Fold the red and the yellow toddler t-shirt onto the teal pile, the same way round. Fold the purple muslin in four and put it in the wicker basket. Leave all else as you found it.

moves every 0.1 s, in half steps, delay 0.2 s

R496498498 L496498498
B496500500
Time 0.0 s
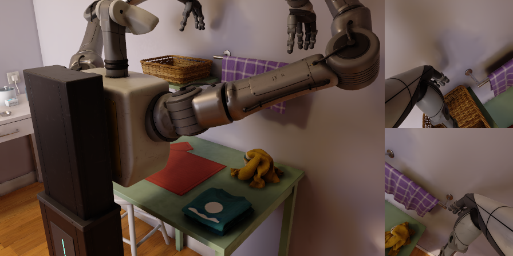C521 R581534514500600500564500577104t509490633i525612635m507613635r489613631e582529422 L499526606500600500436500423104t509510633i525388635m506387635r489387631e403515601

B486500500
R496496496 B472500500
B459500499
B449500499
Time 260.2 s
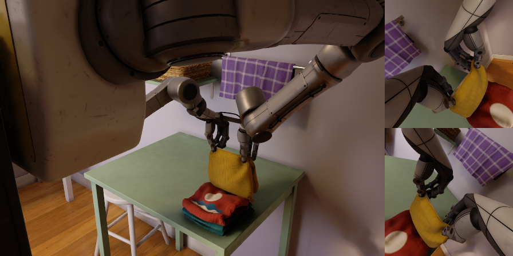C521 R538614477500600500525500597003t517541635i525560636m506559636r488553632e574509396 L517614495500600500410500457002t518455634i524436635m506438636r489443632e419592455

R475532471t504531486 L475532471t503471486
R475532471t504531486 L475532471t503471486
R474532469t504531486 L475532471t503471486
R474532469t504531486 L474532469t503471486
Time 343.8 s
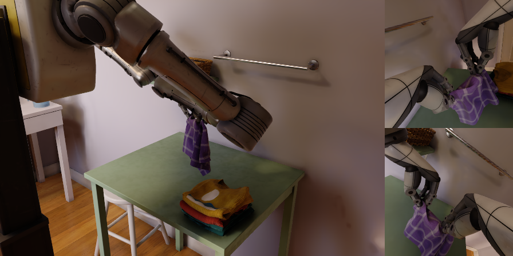C521 R506598524499600506575497566000t518545635i525557637m506556635r489551631e527567427 L496604547508596474401505488000t519450631i528437636m506440635r489446631e391527594

R509476507502488500500t504531485 L498490498488482497500t502481490e486520498
R511476509502486500500t504531485 L498490498487482495500t502481490e481526496
R511478507500486500500t504531485 L498492498487480495500t502481491
R511478507500486500500t504531485 L498492498488480497500t502481491
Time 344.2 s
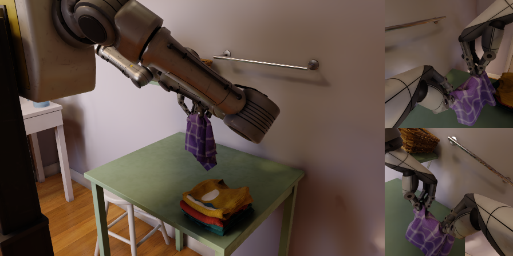C521 R508593526499600506568496573000t518545635i526557637m506556635r489551631e531562426 L496602547514593467404506474000t519450631i528437636m506440635r489446631e387533594

R509478509500486500500t504531485 L498494496488482497500t502481491
R509480509500486500500t504531485 L498494496487482495500t502480491
R507482507500486500500t504531485 L500496498487480495500t502480491
R507482507500488500500t504531485 L498498498487480495500t502480490
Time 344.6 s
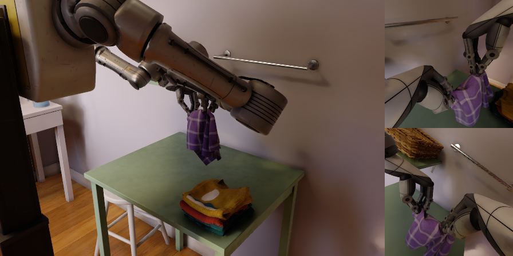C521 R511589528498600506560497580000t518546635i526557637m506556635r489551631e534556425 L497601546522589460408505460000t519450631i528437636m506440635r489446631e383540592

R507482507502488500500t504531485e514474500 L498500496487482493500t502480490i494519492m499510495
R507484509502488500500t504531485 L500500496489482491500t502480490
R507484507500486500500t504531485 L500500496489482489500t502480490
R507484507500486500500t504531485 L501500494489482489500t502481490i496520492
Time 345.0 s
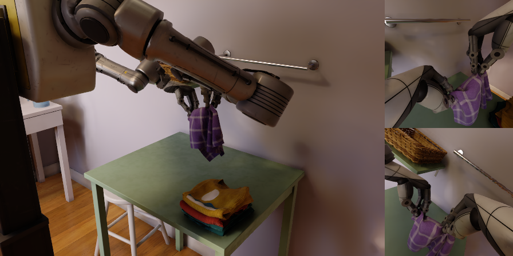C521 R513586530497600506553496585000t518546635i526557637m506556635r489551631e537551425 L497600546530585456414504449000t519449632i527437636m506440636r489446631e378548589

R507484507500488500500t504531485 L501500494491482491500t502481490
R507486507500488500500t504531485 L502500496491482491500t502481490i497521492
R507486507500488500500t504531485 L502500496489482489500t502481490
R505486508502488500500t504531485 L504502496489482489500t502481490e490544467
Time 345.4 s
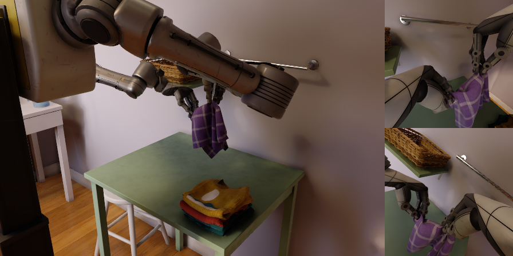C521 R515583532497600505544497590000t518546635i526557637m506556635r489551631e540547424 L498600545543578455423505436000t519449631i525437636m505441635r489446631e374559584

R505486508502488500500t504531485 L503500494489482491500t502481490r500501500
R505490506500488500500t504531485 L503500494491482491500t502481490
R503492506500490500500t504531485 L504500496491484491500t502481490
R500494504500492500500t504531485 L502500496493488493500t502480490
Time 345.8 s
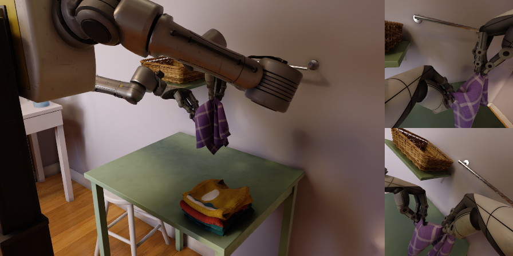C521 R517580533496600505535496593000t518546635i526557637m506556635r489551631e541543424 L500600544554571455433504426000t519449631i527437636m505442635r489446631e372568577

R500496502t504531485 L500500498496492496500t502480490
R498496502500498500500t504531485 L500500498498496498500t502480490
R498496500500498500500t504531485 L498498498500498498500t502480490
Rt504531485 L498498498t502480490
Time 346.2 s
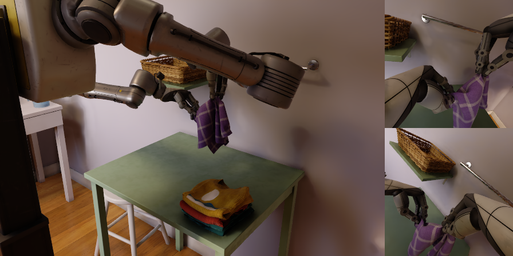C521 R518580534496600505531496595000t518546635i526557637m506556635r489551631e542541424 L501600544560567456439503421000t519449631i527437636m505442635r489446631e370575571

Rt504531485 Lt502480490
Rt504531485 Lt502480490
Rt504531485 Lt502480490
R496500500t504531485 Lt502480490
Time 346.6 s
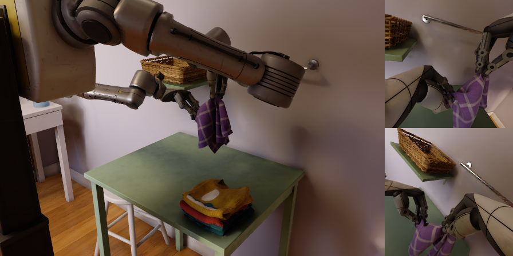C521 R518580534496600505530497595000t518546635i526557637m506556635r489551631e542540424 L501600544560567457439504421000t519449631i527437636m505442635r489446631e370576570

Rt504531485 Lt502480490
R496498500t504531485 Lt502480490
Rt504531485 Lt502480490
Rt504531485 Lt502480490
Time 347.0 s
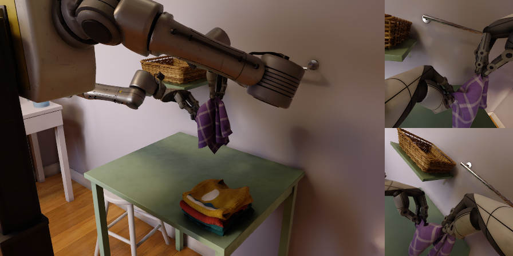C521 R518580534496600505530497595000t518546635i526557637m506556635r489551631e542541424 L501600544560567457439504421000t519449631i527437636m505442635r489446631e370576570

Rt504531485 Lt502480490
Rt504531485 Lt502480490
Rt504531485 Lt502480490
R498498498t504531485 L496494500500500502500t502480490
R498498496500500502500t504531485 L494488501504502504500t502480490
R499498492502502504500t504531485 L490480503509506509500t502480490
